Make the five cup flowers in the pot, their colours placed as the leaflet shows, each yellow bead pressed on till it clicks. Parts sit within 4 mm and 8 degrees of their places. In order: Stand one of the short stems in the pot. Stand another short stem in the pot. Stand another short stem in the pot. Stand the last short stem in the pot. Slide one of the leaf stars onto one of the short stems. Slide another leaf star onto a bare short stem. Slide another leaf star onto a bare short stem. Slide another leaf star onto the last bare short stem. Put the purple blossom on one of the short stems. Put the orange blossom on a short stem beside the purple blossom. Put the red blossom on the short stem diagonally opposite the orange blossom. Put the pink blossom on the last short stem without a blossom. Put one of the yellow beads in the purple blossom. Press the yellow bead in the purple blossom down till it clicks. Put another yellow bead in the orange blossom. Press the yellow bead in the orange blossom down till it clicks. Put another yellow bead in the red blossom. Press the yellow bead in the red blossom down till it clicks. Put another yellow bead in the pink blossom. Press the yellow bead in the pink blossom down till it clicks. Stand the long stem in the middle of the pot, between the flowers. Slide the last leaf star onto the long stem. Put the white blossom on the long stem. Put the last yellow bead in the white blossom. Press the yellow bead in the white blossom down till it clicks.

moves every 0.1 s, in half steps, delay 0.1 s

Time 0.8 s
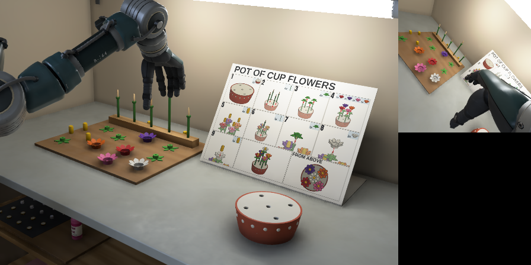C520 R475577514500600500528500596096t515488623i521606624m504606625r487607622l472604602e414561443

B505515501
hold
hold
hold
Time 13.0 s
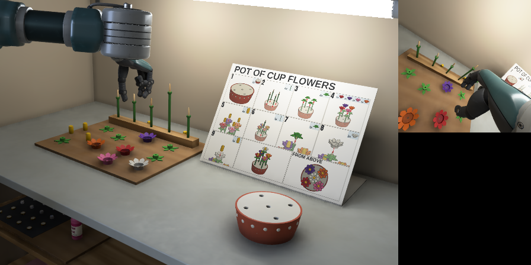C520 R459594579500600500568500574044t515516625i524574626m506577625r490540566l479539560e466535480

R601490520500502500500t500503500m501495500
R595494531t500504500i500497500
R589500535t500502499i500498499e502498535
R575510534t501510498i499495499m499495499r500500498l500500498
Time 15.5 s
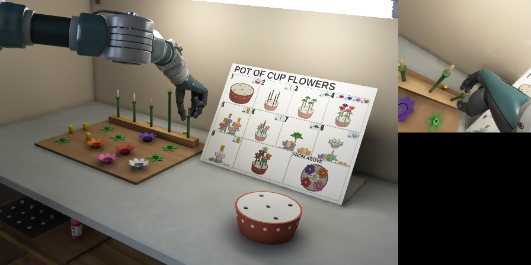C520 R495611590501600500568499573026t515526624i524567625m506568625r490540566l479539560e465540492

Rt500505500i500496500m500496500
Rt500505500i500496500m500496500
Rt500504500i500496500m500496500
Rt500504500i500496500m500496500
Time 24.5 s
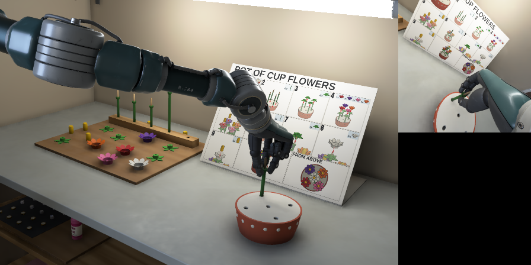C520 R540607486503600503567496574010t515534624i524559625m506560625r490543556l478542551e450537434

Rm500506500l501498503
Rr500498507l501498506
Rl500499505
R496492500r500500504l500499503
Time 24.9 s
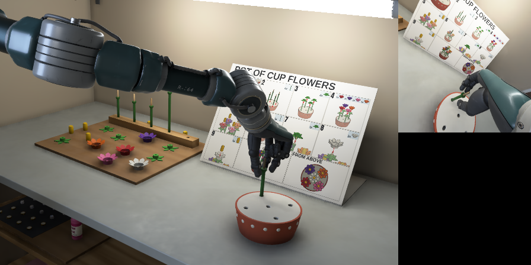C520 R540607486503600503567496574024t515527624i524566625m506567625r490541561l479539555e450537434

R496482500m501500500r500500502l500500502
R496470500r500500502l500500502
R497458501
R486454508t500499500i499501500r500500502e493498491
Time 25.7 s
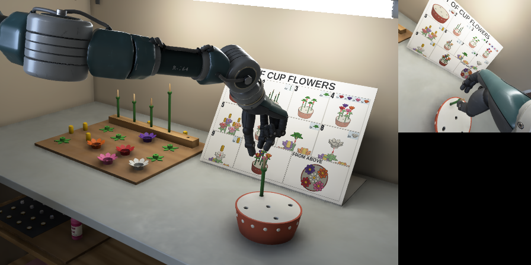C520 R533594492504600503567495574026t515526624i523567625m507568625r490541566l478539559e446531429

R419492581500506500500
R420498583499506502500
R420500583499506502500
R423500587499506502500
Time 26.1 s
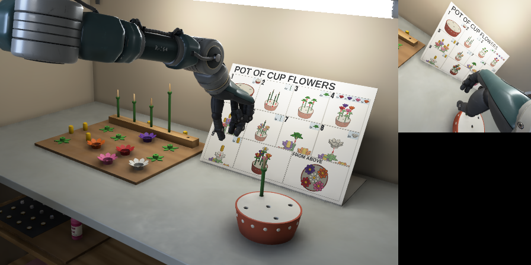C520 R517593508504600502570496571027t515526624i523567625m507568625r490541566l478539559e446525429

R425500587499506502500e522506527
R426500590499506502500
R428500591502506501500
R430500591500506500500
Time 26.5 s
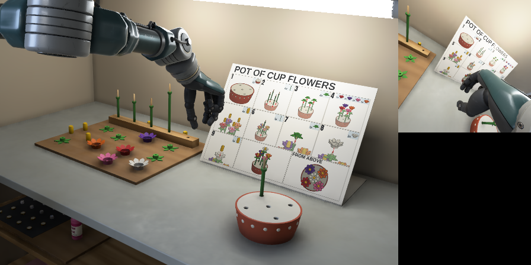C520 R502593526503600502573497568027t515526624i523567625m507568625r490541566l478539559e451526435

R432500592499506502500
R434502593499508502500
R436502593499508502500
R436500593500506500500
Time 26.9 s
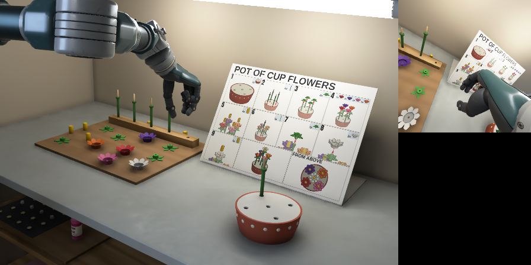C520 R488593546502600501576498565027t515526624i523567625m507568625r490541566l478539559e459529449

R437500594500506500500
R437500596500506500500
R439500597499506502500
R441498597499506502500
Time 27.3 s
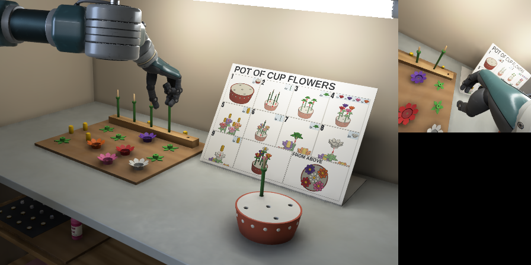C520 R475594566501600501579498561027t515526624i523567625m507568625r490541566l478539559e465534470

R443498596500508500500e508516612
R445500597500506500500e499508617
R448500600500506500500e491508616
R450500601500506500500e482516611
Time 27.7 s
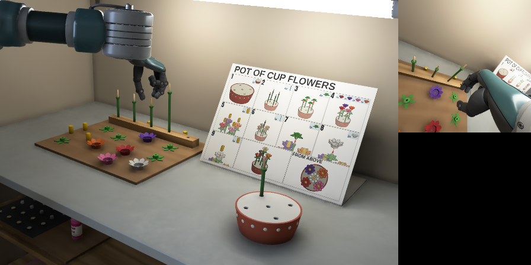C520 R464594586501600500582499558027t515526624i523567625m507568625r490541566l478539559e465537494

R451502599500504500500e474518610
R454506600500504500500e467514605
R459506600500504500500e460508607
R464510591500504500500
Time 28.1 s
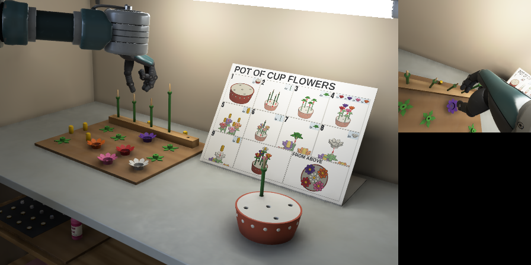C520 R455595608500600500584500555027t515526624i523567625m507568625r490541566l478539559e458539517

R472518575
R481522551502502501500
R490522526
R495516509
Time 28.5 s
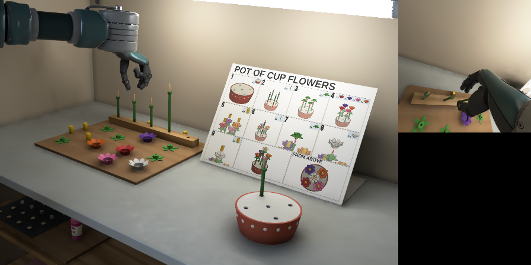C520 R450598622500600499585501553027t515526624i523567625m507568625r490541566l478539559e453541528

hold
hold
hold
hold
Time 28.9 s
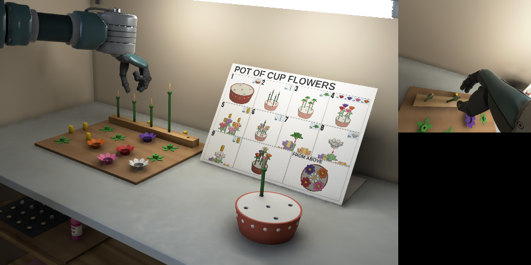C520 R450601623500600500585500553027t515526624i523567625m507568625r490541566l478539559e452543529

hold
R500498496
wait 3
R494512498
R494526498501500498500
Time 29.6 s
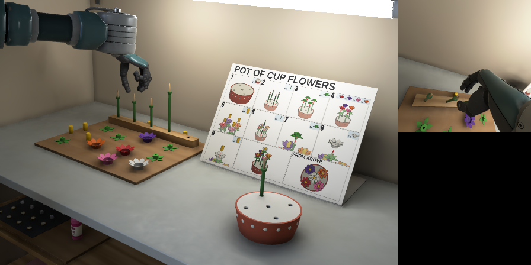C520 R450600623500600500585500553027t515526624i523567625m507568625r490541566l478539559e452543528

R494538498
R496540499
R497532497
R497520497
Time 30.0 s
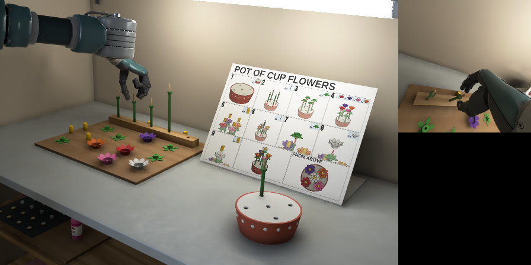C520 R449608623500600500585500553027t515526624i523567625m507568625r490541566l478539559e451547529

R496508499
hold
hold
Rt500503500i500499500m500498500
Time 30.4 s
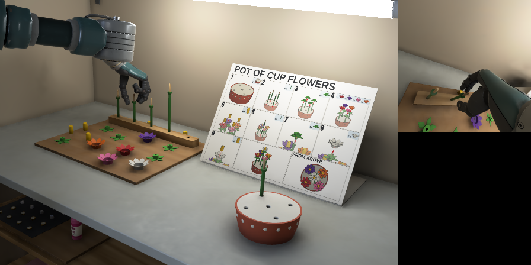C520 R449610622500600500585500553027t515526624i523567625m507568625r490541566l478539559e451547529

Rt500505500i500497500m500496500
Rt500505500m500496500
Rt500505500i500497500m500496500
Rt500504500i500497500m500496500
Rt500504500i500497500m500496500
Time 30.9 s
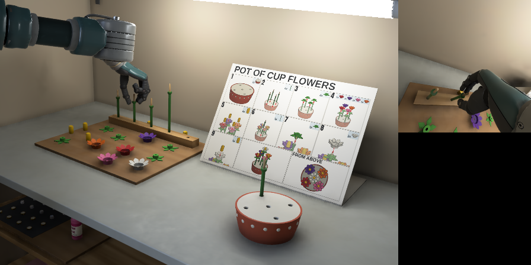C520 R449610623500600500585500553018t515531624i523564625m507564625r490541566l478539559e451547529

Rt500504500i500497500m500496500
Rt500504500i500497500m500496500
Rt500504500i500497500m500495500
Rt500499500i500496500m500495500
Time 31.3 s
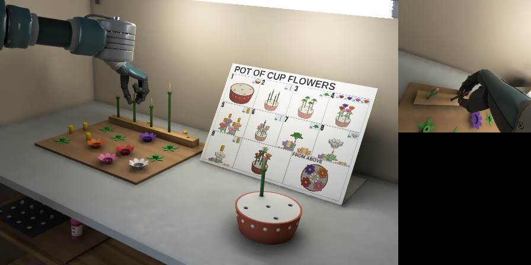C520 R449610623500600500585500553009t515536625i523561625m507559625r490541566l478539559e451547529

Rt500503499i501500500m500499500
Rt501508497i500499499m499499498r500500498l501500499
Rt501514496i499498499m499498498r500500497l501500497
Rt501512496i499496498m499496497
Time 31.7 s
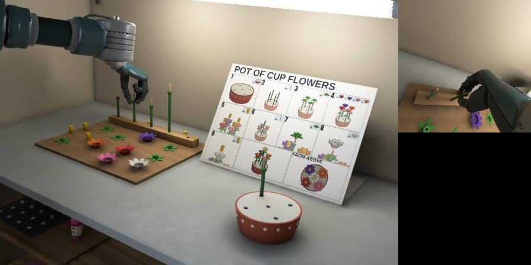C520 R449610623500600500585500553007t515537624i524560625m506557625r490541565l479539559e451547529

Rt501509497i499494498m500496498r500500497
Ri499492497r500500497l501500498
Ri498492498l501501498
Rm500498500r500500497l500501498
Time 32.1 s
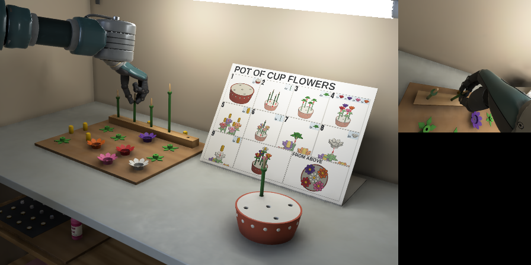C520 R449610623500600500585500553005t515539624i524561625m506556624r490541562l479539556e451547529

Rl500500498
Rr500500497l500500498
R499490497
R499482497
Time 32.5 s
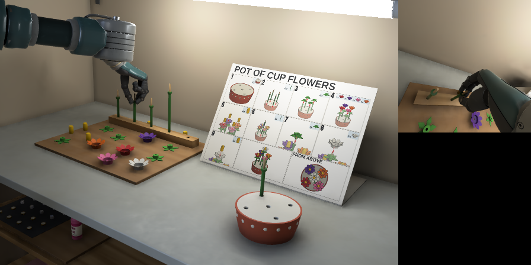C520 R449610623500600500585500553005t515538624i524561625m506555624r490541559l479540553e451547529

R496472499t500509497r499501498l500501499
R496468499
R496472499
R499480497r500501499l500501499e501486503
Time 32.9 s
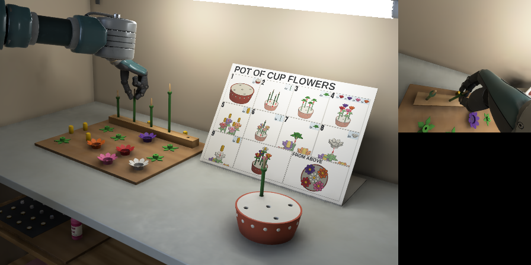C520 R449605623500600500585500553005t515538624i524561625m506555624r490541557l479541552e452545529

hold
R497494497
R490498486
R484496468
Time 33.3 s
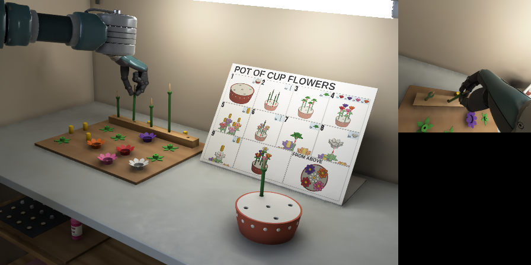C520 R449603622500600500585500553005t515538624i524561625m506555624r490542556l478542551e452543528

R485496441
R496496418
R524494406
R552492406
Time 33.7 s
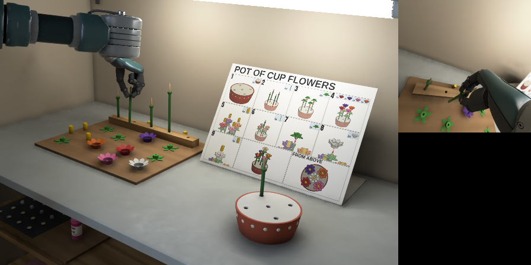C520 R448603609500600500585499553005t515538624i524561625m506555624r490542556l478542551e459543515

R571490413500500500500e534482402
R579490420e527480403
R581488425e519482407
R582490424500502500500e514480409
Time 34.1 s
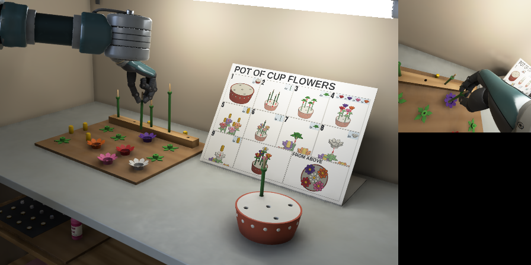C520 R463601592500600501585499553005t515538624i523561625m506555624r490542556l478542551e465539495

R582490424
R580490423
R579488420502500501500
R577488418
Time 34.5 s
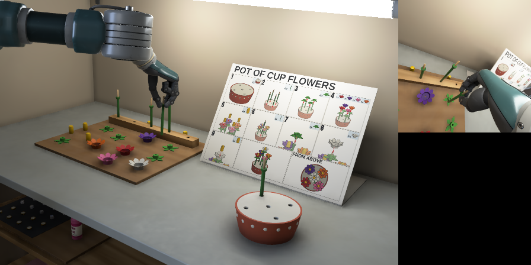C520 R479599578500600501585499552005t515538624i523561625m506555624r490542556l478542551e466537482

R577488418503502499500
R575490417t501508498i499492497m500499500r500501499
R574490416
R572488414
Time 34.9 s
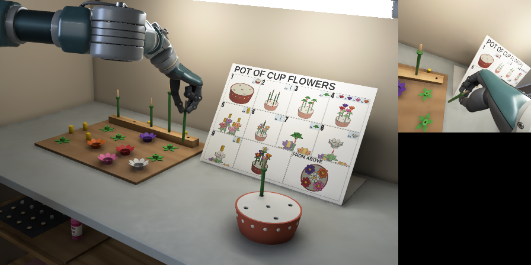C520 R497597559500600502586498552005t515538624i524560625m506556625r490542556l478542551e463532461

R572488414t501510497i498492497m500498499
R571490413503502499500t501508497i498493498
R569490412t501507498i498494498m501499499
R567490410t502508497i499493498e482492457
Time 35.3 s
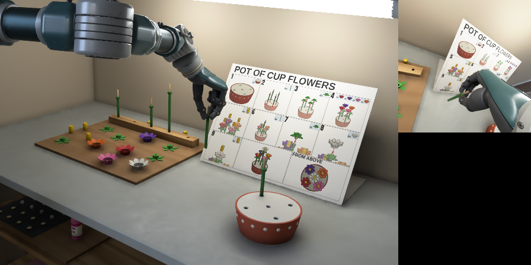C520 R513595541501600503586498551005t514538624i524560625m506556625r490543556l478542551e459529450

R567488410t502506498i499494498e482498461
R565488411t501507498i499493498m500499500
R564490408502500501500t501509498m500498500
R562492408t501510497i498492497
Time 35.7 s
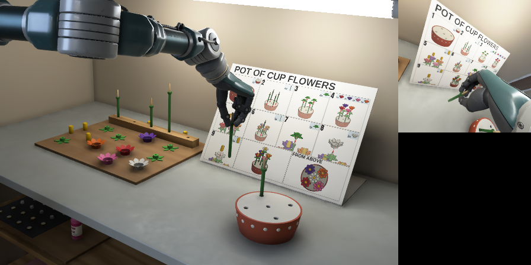C520 R527593523501600504586497551005t515538624i524560625m506556625r490543556l478542551e455528442

R561490405m500498499
R558488406501502498500
R555490403
R553492402
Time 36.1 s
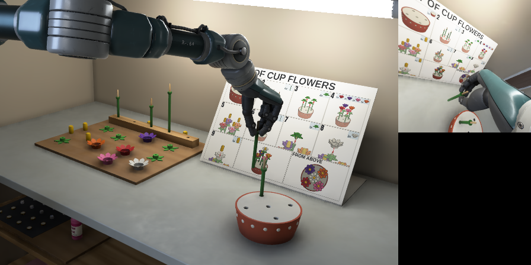C520 R541592503501600505587497550005t515538624i524560625m506556625r490543556l478542551e453528439

R549494401
R544498405503500499500
R534508419
R526516435
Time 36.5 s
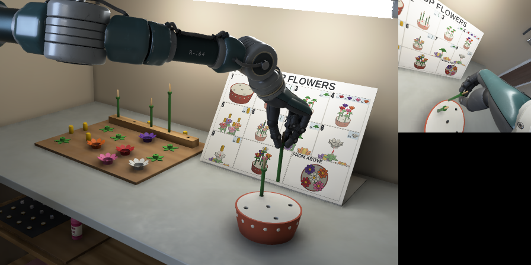C520 R551591482501600506587496550005t515538624i524560625m506556625r490543556l478542551e453531439

R512518462
R504516482
R497510497
hold
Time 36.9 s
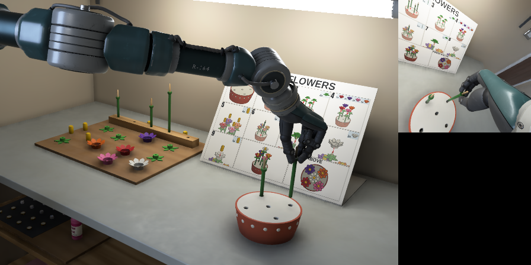C520 R555595475501600506587496550005t515538624i524560625m506556625r490543556l478542551e454533440

hold
R496498500
hold
R497502503497500501500
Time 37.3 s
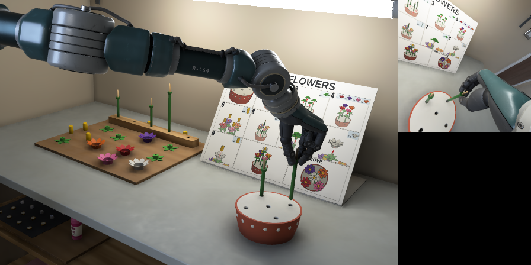C520 R555595475501600506587496550005t515538624i524560625m506556625r490543556l478542551e454533440

R499504504493500502500
R499506504
R496504505496500500500
R495500502
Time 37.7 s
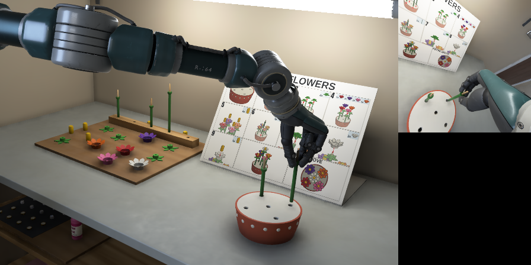C520 R555597475501600502587499550005t515538624i524560625m506556625r490543556l478542551e455533442

Rt503510497
hold
hold
Rt502508497i498493498m500499500
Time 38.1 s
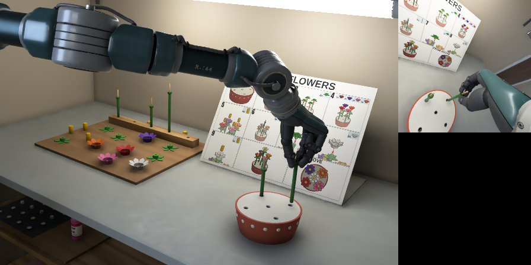C520 R555597475500600502587499550005t515538624i524560625m506556625r490543556l478542551e455533442

Rt501506498i499494498
R492498504
hold
Rr500500501
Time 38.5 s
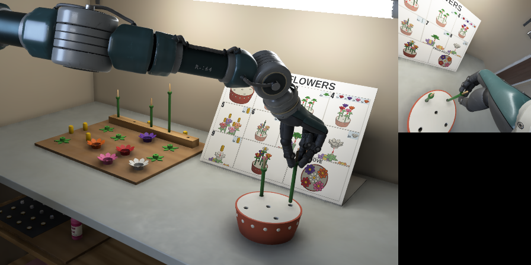C520 R555597475501600502587499550005t516538624i524560625m506556625r490543556l478542551e455533442

hold
hold
R495500502499500497500
R494504504500500496500
R495506502500500496500
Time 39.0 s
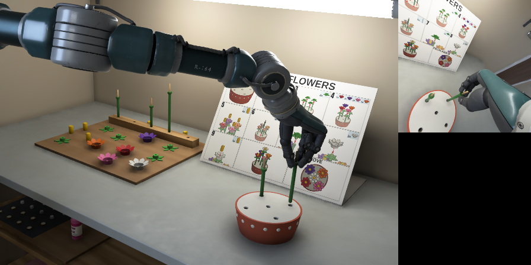C520 R555597476502600501587498550005t516538624i524560625m506556625r490543557l478542551e455533441

R496508500
R496510500
R495510502
R495508502
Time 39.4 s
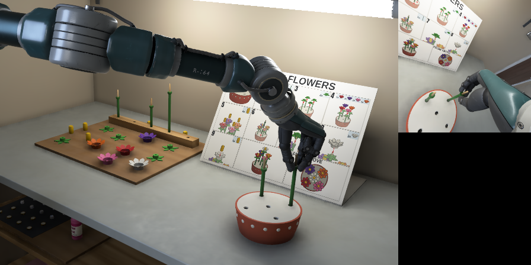C520 R555599476503600501587497550005t516538624i524560625m506556625r490543557l478542551e455533441

R495508502
R496508500
R496510500
R496510500
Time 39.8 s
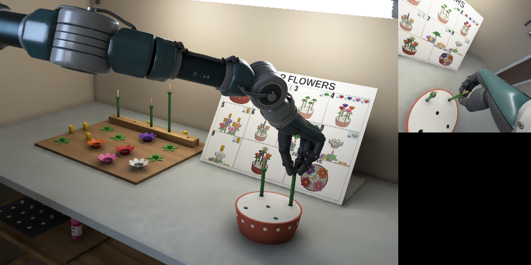C520 R555602475503600501586497550005t516538624i524560625m506556625r490543557l478542551e455534442

R495508502
R493508502
R493508502
R494508500
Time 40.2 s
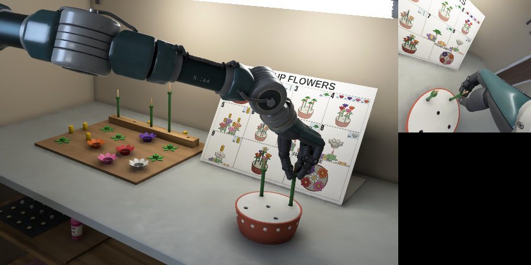C520 R555604476503600501587497550005t516538624i524560625m506556625r490543557l478542551e456534443

R496508500
R495506502
hold
hold
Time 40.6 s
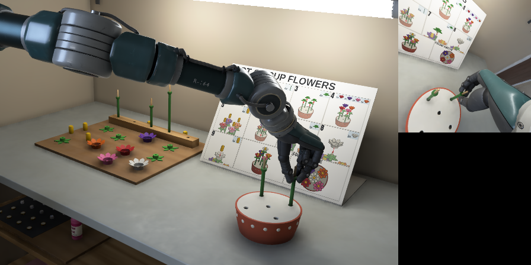C520 R555606476503600501587497550005t515538624i524560625m506555625r490543557l478542551e456535443

Rt501508497i498493498r500500499
Rt501509497m500498499
Rt500505499i499496499m500499500
Rt500500501i501500500m500500501r500500501
Rt500499500i500501500m500501500
